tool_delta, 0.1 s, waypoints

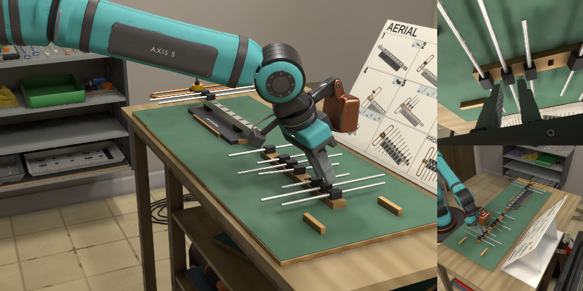R 185 439 1024, 41 90 17, -38 0 93, 21. Base. Camera 502, -1 35 94, 100 3 0

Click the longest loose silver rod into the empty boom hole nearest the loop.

R508500518500499499500 B500500500
